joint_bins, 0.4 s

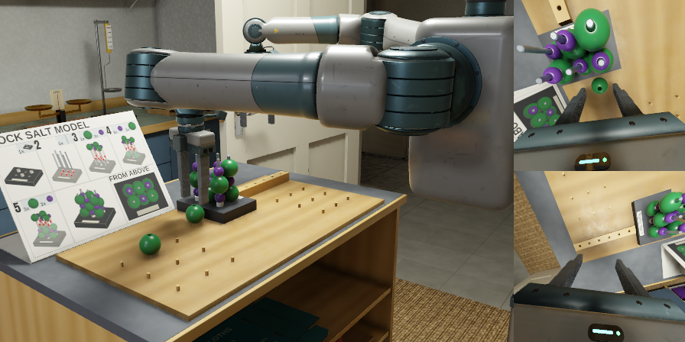R joints 100 30 -98 67 -81 90 -119, 750 -260 215, 0 0 -100, 42 91 0, 80. L joints 92 17 -102 77 -86 79 -40, 693 67 84, 0 0 -100, -99 15 0, 64. Torso joints 750. Base. Camera -219 942 502, 61 -75 -27, -78 -63 -2

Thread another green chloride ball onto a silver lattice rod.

128 128 128 128 128 128 128 159 128 128 128 127 128 128 129 128 128 128 128 128
